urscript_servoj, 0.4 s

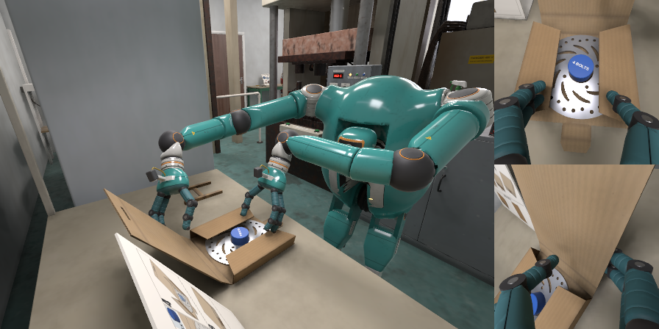R joints 81 44 -51 45 -75 59 -111, 724 -180 89, 40 58 -71, 53 -78 -34, 54, tips 0 -36 145, 12 35 147, -12 36 147. L joints 87 15 -69 90 -142 94 -7, 519 -96 53, 59 1 -81, -5 -100 -6, 94, tips 0 55 146, 12 -54 148, -12 -58 147. Torso joints 466. Base. Camera 932 314 447, -63 -68 -37, -72 69 -3
servoj([1.4101, 0.7655, -0.8949, 0.7849, -1.3014, 1.0269, -1.9353]) # right
rq_move(146) # right
set_thumb([0.000, -0.036, 0.145]) # right
set_index([0.012, 0.035, 0.147]) # right
set_middle([-0.012, 0.036, 0.147]) # right
servoj([1.5245, 0.2557, -1.2041, 1.5622, -2.4748, 1.6416, -0.1154]) # left
rq_move(66) # left
set_thumb([0.000, 0.055, 0.146]) # left
set_index([0.012, -0.054, 0.148]) # left
set_middle([-0.012, -0.058, 0.147]) # left
set_torso([0.466])
set_base([0.000, 0.000, 0.0000])

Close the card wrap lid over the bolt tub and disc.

servoj([1.3847, 0.8267, -0.8264, 0.8587, -1.2266, 1.1390, -2.1873]) # right
rq_move(151) # right
set_thumb([0.000, -0.035, 0.145]) # right
set_index([0.012, 0.034, 0.147]) # right
set_middle([-0.012, 0.033, 0.146]) # right
servoj([1.5227, 0.2548, -1.2063, 1.5595, -2.4752, 1.6403, -0.1155]) # left
rq_move(52) # left
set_thumb([0.000, 0.058, 0.146]) # left
set_index([0.012, -0.058, 0.147]) # left
set_middle([-0.012, -0.059, 0.147]) # left
